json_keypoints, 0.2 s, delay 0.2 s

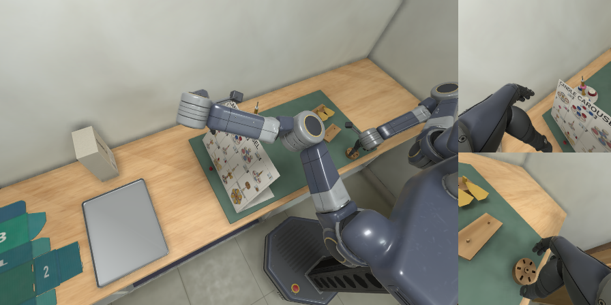R 269 -339 64, 0 0 -100, 4 -100 0, 75, tips 15 2 125, 24 91 125, 6 92 125, -10 40 66, -22 39 60. L 601 289 418, 2 -23 -97, -93 35 -10, 96, tips 15 12 123, 21 -106 124, 4 -106 125, -13 -107 122, -28 -104 102. Base. Camera 198 537 981, 39 -33 -86, -60 -80 4
{"right": {"points": [269.1, -339.0, 183.7, 267.1, -291.3, 63.9, 271.2, -385.8, 63.5], "thumb": [15.2, 2.0, 124.8], "index": [23.6, 91.5, 125.3], "middle": [6.3, 91.7, 125.4], "ring": [-10.0, 40.2, 66.1], "little": [-21.6, 39.1, 59.9]}, "left": {"points": [598.9, 316.7, 534.6, 547.4, 309.6, 411.9, 655.4, 268.9, 423.8], "thumb": [15.1, 12.0, 123.1], "index": [21.1, -105.7, 124.2], "middle": [4.0, -106.2, 125.3], "ring": [-12.5, -106.9, 121.6], "little": [-28.1, -104.4, 102.2]}, "base": [0.0, 0.0, 0.000]}

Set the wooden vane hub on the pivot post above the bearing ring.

{"right": {"points": [269.5, -339.5, 157.0, 267.5, -291.8, 37.2, 271.6, -386.3, 36.8], "thumb": [15.3, 1.7, 124.8], "index": [23.6, 91.4, 124.6], "middle": [6.2, 91.6, 125.5], "little": [-21.4, 39.1, 60.0]}, "left": {"points": [599.0, 316.6, 534.6, 547.5, 309.5, 411.9, 655.5, 268.8, 423.7]}}
